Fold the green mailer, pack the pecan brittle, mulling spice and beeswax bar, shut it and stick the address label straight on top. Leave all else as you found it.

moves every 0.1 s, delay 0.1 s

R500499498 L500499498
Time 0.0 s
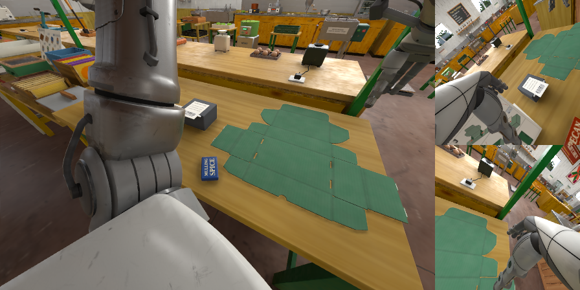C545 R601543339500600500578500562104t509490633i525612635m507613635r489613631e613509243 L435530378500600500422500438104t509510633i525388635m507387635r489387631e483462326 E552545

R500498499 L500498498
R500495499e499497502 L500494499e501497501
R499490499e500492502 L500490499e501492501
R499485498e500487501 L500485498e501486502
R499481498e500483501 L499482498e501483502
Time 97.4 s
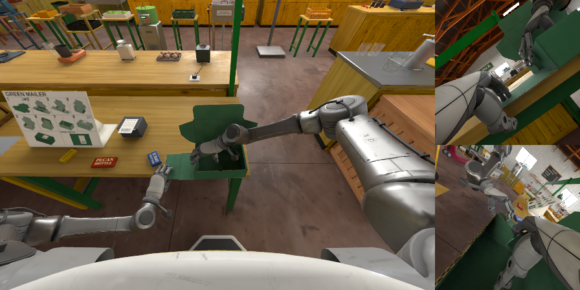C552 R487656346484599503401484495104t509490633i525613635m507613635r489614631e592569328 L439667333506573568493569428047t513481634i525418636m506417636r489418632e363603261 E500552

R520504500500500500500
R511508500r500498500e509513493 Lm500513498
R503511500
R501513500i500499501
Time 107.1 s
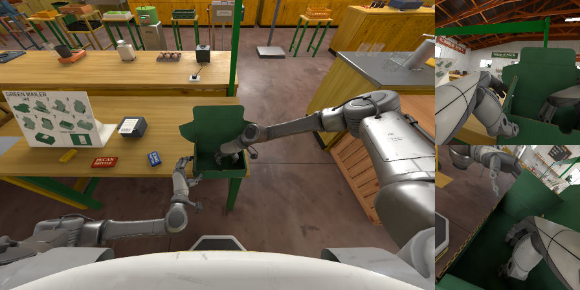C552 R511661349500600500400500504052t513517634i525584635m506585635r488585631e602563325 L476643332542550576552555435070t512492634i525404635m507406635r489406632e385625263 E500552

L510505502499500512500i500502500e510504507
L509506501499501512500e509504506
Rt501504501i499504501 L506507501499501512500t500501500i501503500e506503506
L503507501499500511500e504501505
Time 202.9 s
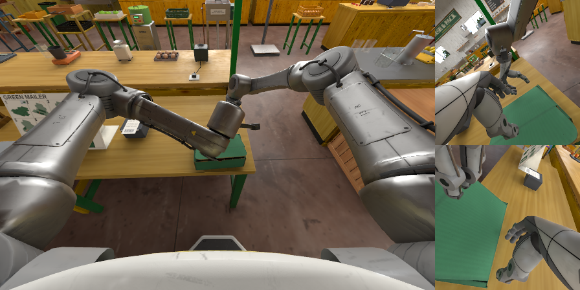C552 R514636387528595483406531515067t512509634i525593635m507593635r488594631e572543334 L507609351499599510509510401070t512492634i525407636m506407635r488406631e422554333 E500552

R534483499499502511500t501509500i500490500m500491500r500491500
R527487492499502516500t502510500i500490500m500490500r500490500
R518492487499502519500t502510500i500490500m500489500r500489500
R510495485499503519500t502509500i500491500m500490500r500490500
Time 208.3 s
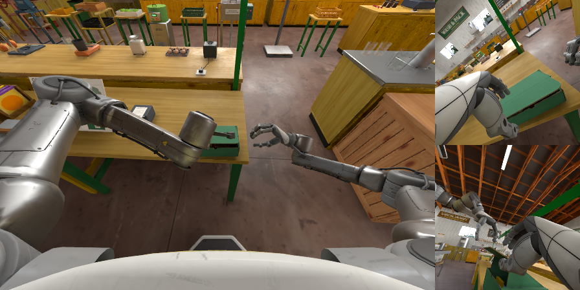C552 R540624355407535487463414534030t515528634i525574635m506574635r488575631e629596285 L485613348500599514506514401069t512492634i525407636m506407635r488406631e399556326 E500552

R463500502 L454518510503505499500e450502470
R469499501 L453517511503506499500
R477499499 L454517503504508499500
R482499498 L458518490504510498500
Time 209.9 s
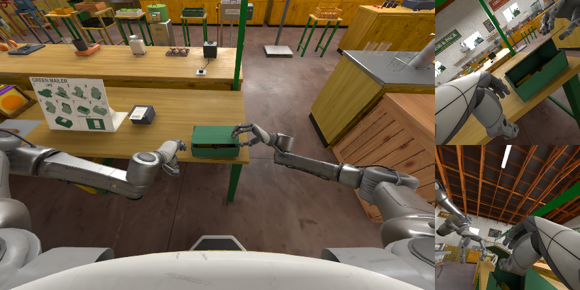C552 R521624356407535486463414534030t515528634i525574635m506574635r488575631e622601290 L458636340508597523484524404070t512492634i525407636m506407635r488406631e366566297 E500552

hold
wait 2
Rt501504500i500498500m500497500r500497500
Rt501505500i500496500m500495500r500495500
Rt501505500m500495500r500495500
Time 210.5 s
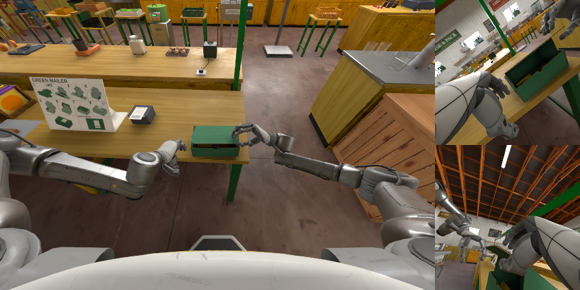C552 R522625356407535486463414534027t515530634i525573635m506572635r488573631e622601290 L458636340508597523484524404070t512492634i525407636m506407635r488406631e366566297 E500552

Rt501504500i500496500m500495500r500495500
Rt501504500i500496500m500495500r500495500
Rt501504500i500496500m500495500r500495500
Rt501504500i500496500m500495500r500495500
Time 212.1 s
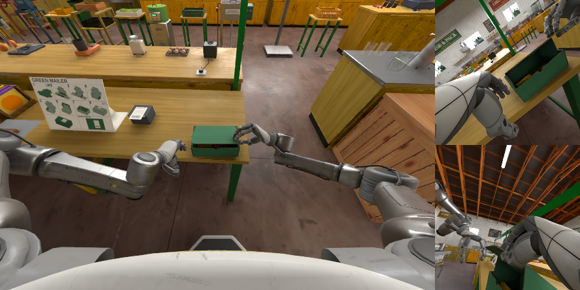C552 R522625356407535486463414534001t517543634i525559635m507560635r488558631e622601290 L458636340508597523484524404070t512492634i525407636m506407635r488406631e366566297 E500552

Rt501510497
Rt501510497
Rt501510497
Rt501510497
R500496500498500499500t501510497
R500490502494500499500t501510497
R500485505492500500500t501510497
R500484507491500500500t501510497
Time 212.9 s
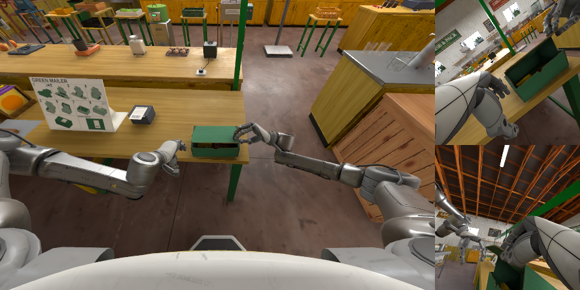C552 R522622357407534484462416539001t517542634i525559635m507560635r488558631e623599290 L458636340508597523484524404070t512492634i525407636m506407635r488406631e366566297 E500552

R500484508490500500500t501510497
R500485509490500499500t501510497
R500486509490500499500t501510496
R500486509490500500500t501510496
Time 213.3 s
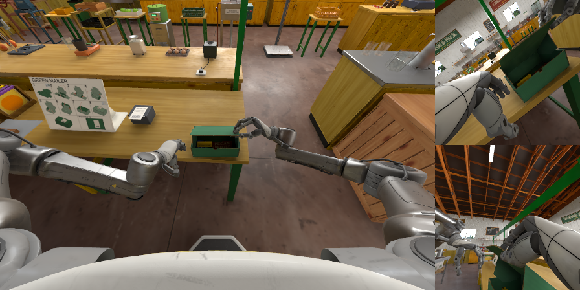C552 R522617360407532480462421549001t517542634i525559635m507560635r488558631e623596292 L458636340508597523484524404070t512492634i525407636m506407635r488406631e366566297 E500552

R500486510491500500500t501510497
R500487510491500500500t500510497
R500489508493501500500t501511497
R500494503496501500500t501511497
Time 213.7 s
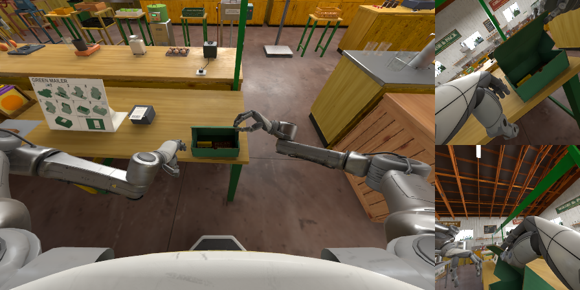C552 R522611365407528475462430560001t517542634i525559635m507560635r488557631e624591296 L458636340508597523484524404070t512492634i525407636m506407635r488406631e366566297 E500552

Rt500511497
R500499499t500510496
Rt500510496
Rt500510496 L511501501500499500500
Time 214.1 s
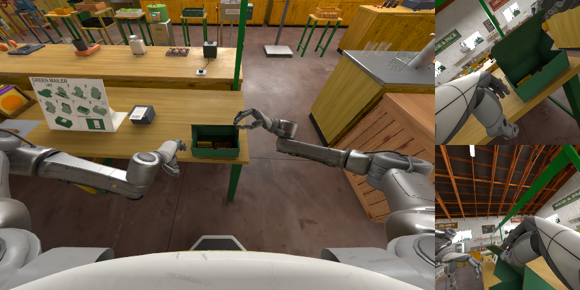C552 R522610365407528475463431562001t517542634i525559635m507560635r488557631e624591296 L458636340508597523484524404070t512492634i525407636m506407635r488406631e366566297 E500552

R500499499500499499500t500510497 L529504503500497501500e529518528
Rt500510497 L543507505500495502500e545526540
Rt500510497 L547508505499495503500e553528539
Rt500511497 L542506509499495503500e548522532
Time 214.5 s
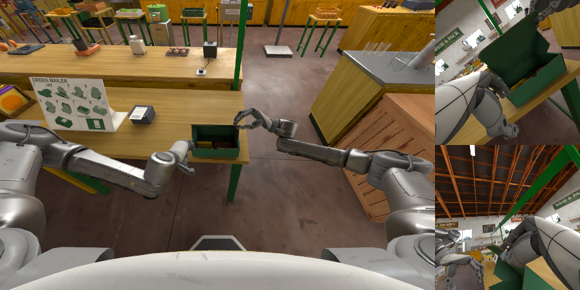C552 R522610365408528475462431562001t517542634i525559635m507559635r488557631e624591296 L472639342504597522489523403070t512492634i525407636m506407635r488406631e381575310 E500552

Rt500510497 L531503516499495502500e538511524
Rt500510497 L519502524499495501500e526502517
Rt500510497 L510501529498495500500e517496512
Rt500510497 L504505527497495500500e510496508
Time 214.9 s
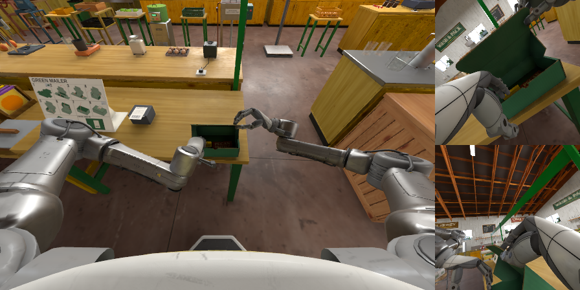C552 R522610365407528475462431562001t517542634i525559635m507560635r488557631e624591296 L482641351501598520495520402070t512492634i525407636m506407635r488406631e393578317 E500552

Rt500510496 L499512519496497500500e504500503
Rt500510496 L496519510496499500500e500504499
Rt500510497 L494523504496500500500e498507496
Rt500510497 L494524501496500500500e499508496
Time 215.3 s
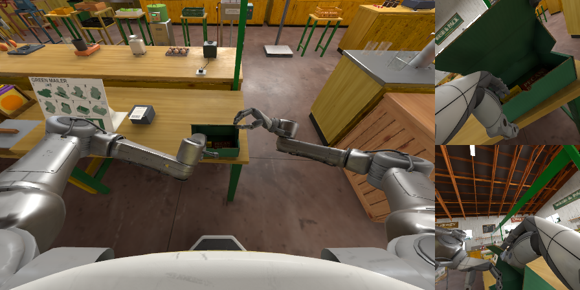C552 R522610365408528475462431562001t517542634i525559635m507559635r488557631e624591296 L481648356500599514498514401070t512492634i525407636m506407635r488406631e394579318 E500552

Rt500510497 L495522500497500499500e499509496
Rt500510497 L497518500e500508497
Rt500510497 L498514499
Rt500510497 L499511498500500500500
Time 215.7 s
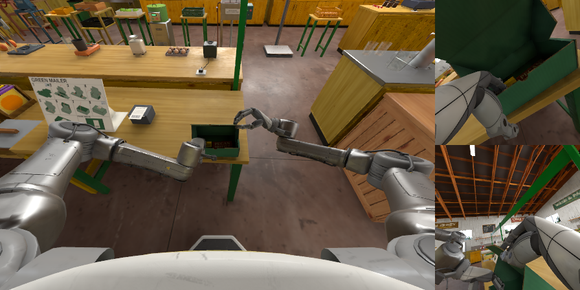C552 R522610365408528475462431562001t517542634i525559635m507559635r488557631e624590296 L480656357501599511498511401070t512492634i525407636m506407635r488406631e394582316 E500552

Rt500510497 L499509499
Rt500510497 L499505500
Rt500510497 L499502499
Rt500510497
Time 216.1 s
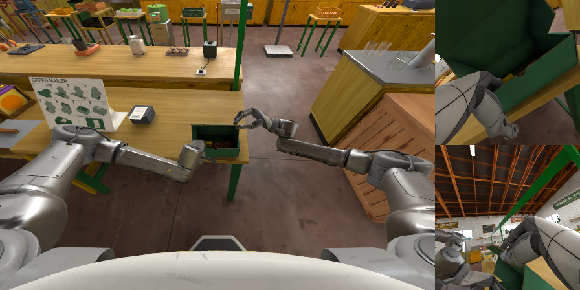C552 R522610365408528475462431562001t517542634i525559635m507560635r488557631e624590296 L480658357500599511498511401069t512492634i525407636m506407635r488406631e395584316 E500552

Rt500510496 Lm500499501
Rt500510496i498493497 Lm500498501
Rt500510497 L501501499
Rt500510497 L505501499
Rt500510497i499494498 L508501499m501498501
Rt500511497 L509502498
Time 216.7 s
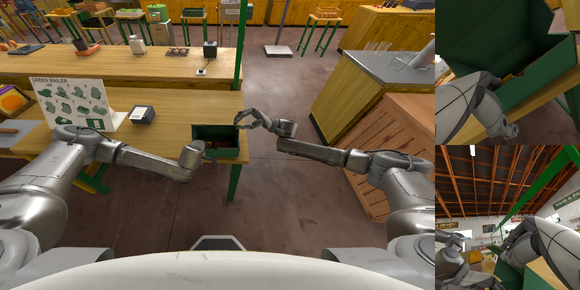C552 R522610365408528475462431562001t517542634i524559635m507559635r488557631e624591296 L481658357500599512498512401070t512492634i525407636m506406635r488406631e396585316 E500552

Rt500510497 L507501498
Rt500510497
Rt500510497 L501498499
Rt500510497 L500492499m501501501
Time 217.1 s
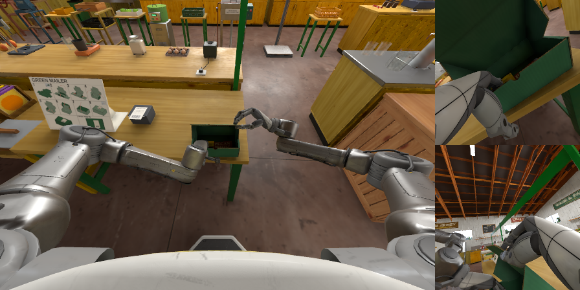C552 R522610365408528475462431562001t517542634i525559635m507559635r488557631e624591296 L483658357500599512498512401070t512492634i525407636m506405635r488406631e398585317 E500552

Rt500510497 L500490499
Rt500510497 Lm500501500
Rt500510497 Lm499501499
Rt500510497
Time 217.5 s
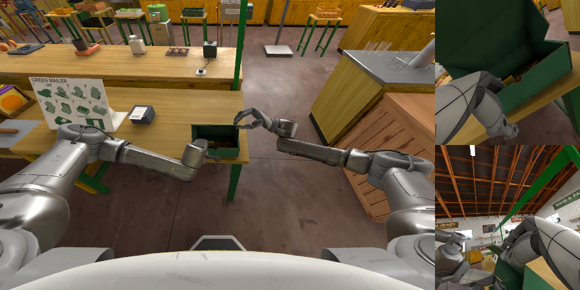C552 R522610365407528475462431562001t517542635i525559635m507559635r488557631e624590296 L483656357500599511498511401070t512492634i525407636m507406636r488406631e397584317 E500552

Rt500510497
Rt499510497
Rt499510497
Rt499510497 L499499499
Rt499510497
Rt499510497
Rt499510497
Rt499510497
Rt499510497 L499497499
Rt499510497 L500487498e500491504
Rt499510496 L501476497502500500500e500486506
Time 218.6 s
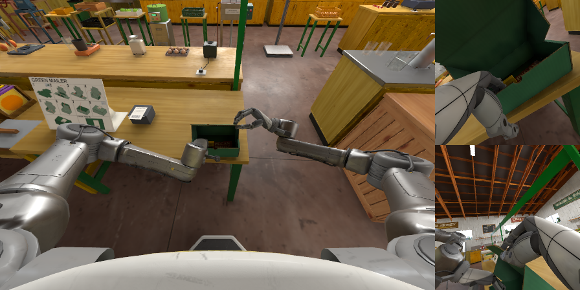C552 R522610365407528475462431562001t517542635i525559635m507559635r488557631e624590296 L483654356501599511498511401070t512492634i525407636m506407635r488406631e397583318 E500552

Rt499510496 L501468497505500500500e499485505
Rt499510497 L500466494506500500500e497488503
Rt499510497 L496474482506502500500e493494498
Rt499510497 L492484470505504500500e488500493
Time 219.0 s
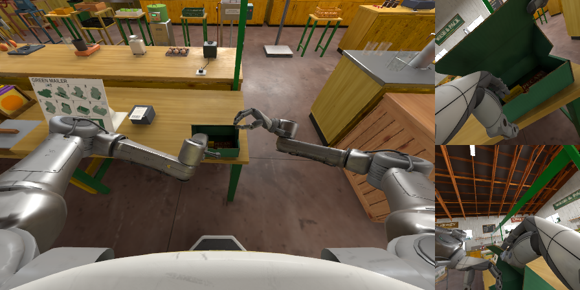C552 R522610365407528475462431562001t517542634i525559635m507559635r488557631e624591296 L483641353501598518497518402070t512492634i525407636m506406635r488406631e395578318 E500552

Rt499510497 L486491465504505500500e481501488
R499499498t499510497 L478494467503506500500e474497484
R499501496502500500500t499510497 L467493476501507500500e462485478
R499504494504500500500t499510497 L458491487500507500500e454474472
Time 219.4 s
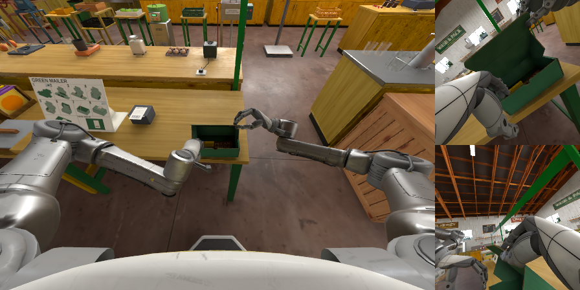C552 R522610365407528475462431561001t517542635i525559635m507559635r488557631e624591295 L475638341503597523489523403070t512492634i525407636m506406635r488406631e384576312 E500552

R499506492506500500500t499510497 L453489493499506500500e449468465
R499507490507500499500t499510497 L455485495499506500500e454465463
R499509489508500499500t499510497 L470472501e470462476
R500511489509500500500t499510497 L488458510e485459492
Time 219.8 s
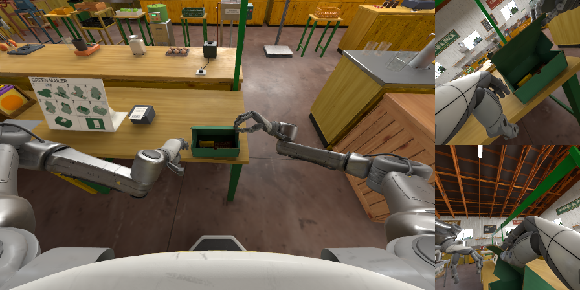C552 R522613362408531478462425554001t517542635i525559635m507559635r488557631e625594294 L458631340504597522482522404070t512492634i525407636m506406635r488406631e367562299 E500552

R500513489510499500500t499510497r501499500 L501457525e498460505
R501513489510499500500t499510497 L505465538500500500500e505466510
R500513490510500500500t498510497 L507478547500501499500e510476514
R500513490509500499500t498510496r500498499 L510487550499501499500
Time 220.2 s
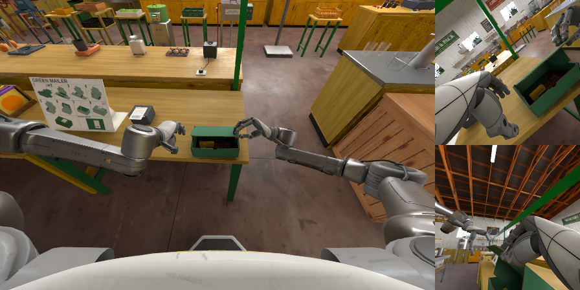C552 R521619358407534483462418543001t517542635i525559635m507560635r489557631e623598291 L459617354505598521481522404070t512492634i525407636m506406635r488406631e368548302 E500552

R500511491508500499500t498510496 L519489548499500499500
R500510493507499500500t498510497 L528488540500499499500
R500506495505499500500t498510497 L539484518500497500500e535495533
Rt498510497r500499500 L546481497500496500500e539493533
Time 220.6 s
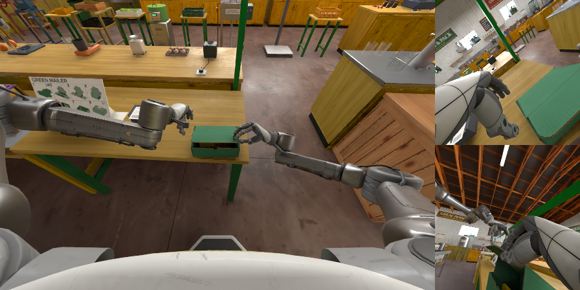C552 R522624355408535486462414535001t517542634i525559635m507559635r489557631e623601289 L470612370506598519482520404070t512492634i525407636m506406635r488406631e379545313 E500552

Rt498510497 L552482486500495500500e546496534
Rt498510497 L553487486500493501500e553500535
Rt498510497r500498499 L553496492500491502500e562506534
Rt498510497 L550505496500490502500e563510530
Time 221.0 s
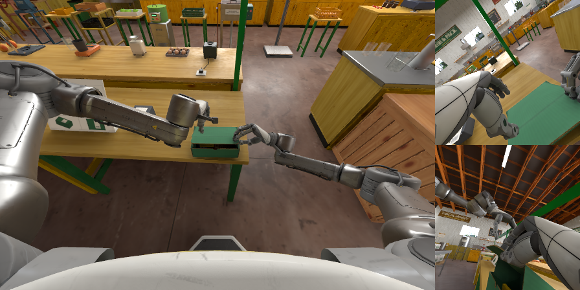C552 R521623355408536486462414534001t517542635i525559635m507559635r489557631e622600289 L491607366503598519492519402070t512492634i525407636m506406635r488406631e400545327 E500552

Rt498510497 L536514494500493501500e547515519
Rt498510496 L519521491500496501500e527518509
Rt498510497 L505516492e511515503
Rt498510497 Le502506500
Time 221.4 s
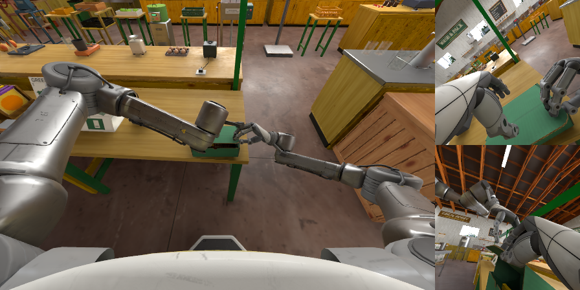C552 R521624355408536486462414534001t517542634i525559635m507559635r489557631e622600289 L501614363500598519499519402070t512492634i525407636m506406635r488406631e413551332 E500552

Rt498510497e499501502
Rt498510496r500499500 Le499499500
Rt498510496
Rt498510497i499494498
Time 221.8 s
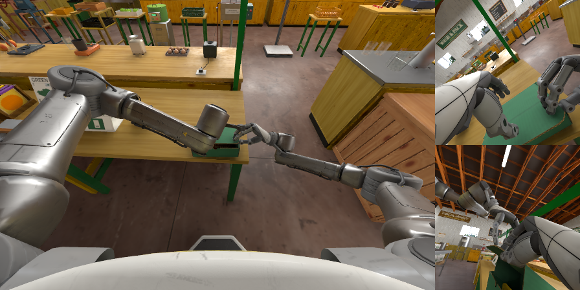C552 R521623355408536486462414534001t517542634i525559635m507559635r489557631e622600289 L501614363500598519499519402070t512492634i525407636m506406635r488406631e413550332 E500552

Rt498510497r500498499
Rt498510497
Rt499505498i500497499m500499499r500499500
Rt500500499i500500499m500499500r500500501
Rt500499500i500501500m500501500r500501500
hold
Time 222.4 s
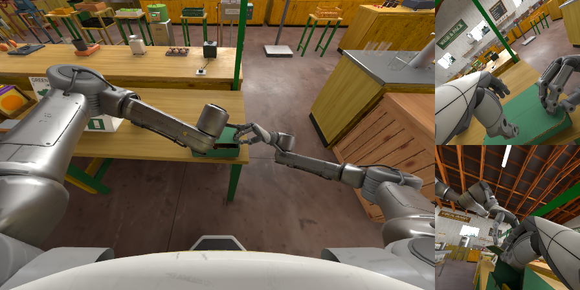C552 R521623355408536486462414534003t517540634i525560635m507559635r489557632e622600289 L501614363500598519499519402070t512492634i525407636m506406635r488406631e413550332 E500552

Rt500499500i500501500m500502500r500502500
Ri500502500m500502500r500502500
Rt499495500i500506500m500505500r500506500
Rt499492500i500509500m500508500r500509500
Rt499492500i500508500m500508501r500510500
R499499499500501500500r500507500
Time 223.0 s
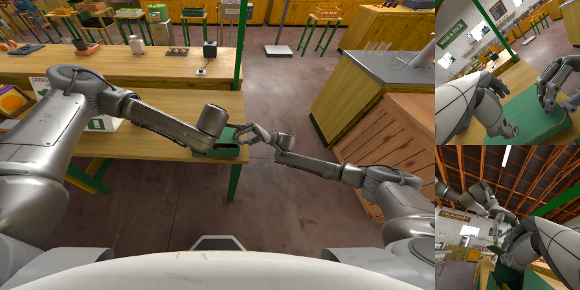C552 R521623355408536486461414534017t516534634i525568635m507567635r489566631e622600289 L501614363500598519499519402070t512492634i525407636m506406635r488406631e413550332 E500552

Rm500502500
hold
hold
hold
hold
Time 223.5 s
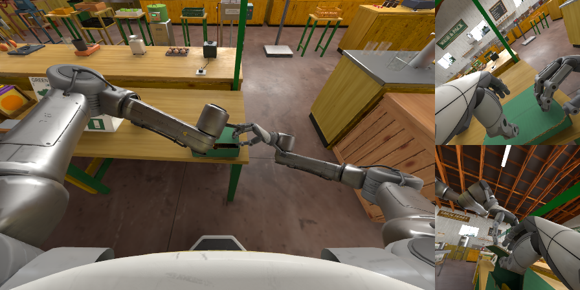C552 R521623355408536486462414535024t515531634i525571635m507571635r489571631e622600289 L501614363500598519499519402070t512492634i525407636m506406635r488406631e413550332 E500552

hold
hold
R498499498
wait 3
R509499499t499497500i500503500m500503500r500504500
R519499499t499493500i500507500m500507500r500507500
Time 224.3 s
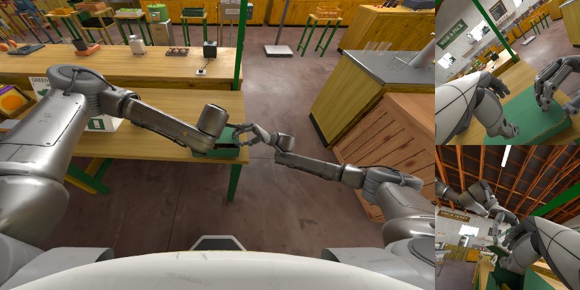C552 R521623355408536486462414535024t515531634i525571635m507571635r489571631e623600288 L501614363500598519499519402070t512492634i525407636m506406635r488406631e413550332 E500552

R525499499t498491500i500509500m500510500r500510500
R524499500t498490500i500510500m500511500r500510500
R521500509500499495500t498489499i500511500m500511500r500511500
R515500517499499489500t498489499i500511500m500510500r500510500 L498500499
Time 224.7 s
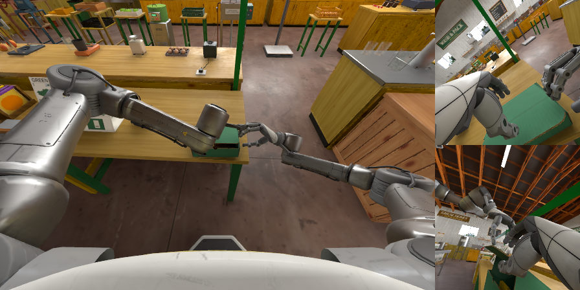C552 R531623355408536486461415535047t513520634i525582635m507583635r489583631e626596287 L501614363500598519499519402070t512492634i525407636m506406635r488406631e413550332 E500552

R502500521499500485500t498490500i500510500m500509500r500509500 L498506497
R490501519500500482500 L498512494
R486502518500500481500r500503500 L499514491502500499500
R488502519500500480500 L499514490504500499500
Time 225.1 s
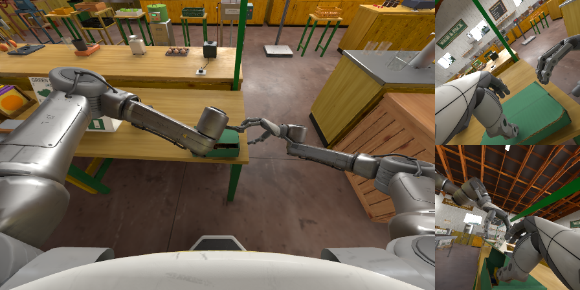C552 R532625364418555485443425535069t512508634i525594635m507593635r489593631e626587295 L501617362500598519499519402070t512492634i525407636m506406635r488406631e413554332 E500552

R490504519500500480500 L499515489505500500500
R490503519500499481500 L499515490505500500500e506513500
R490503520500499481500 L499516491504500500500
R489502521500500481500 L499516492504500500500t500501501
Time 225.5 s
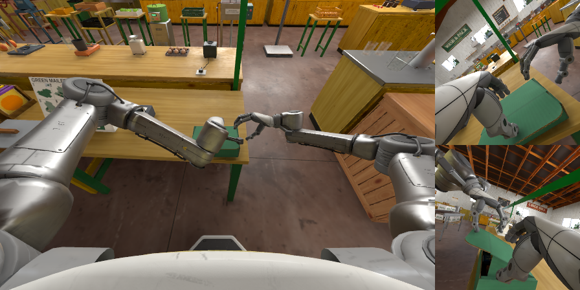C552 R529628372436575484425444535070t512508634i525594635m507594635r489594631e621575306 L501623359500597526499526403069t512491634i525407636m506406635r488406631e415560331 E500552

R488502523500500480500 L499516492504500500500
R486501523501499480500 L499516493504500500500
R485499525501499480500 L499516494504500500500
R483498526500500481500 L499517494503500500500t500501500e504513498
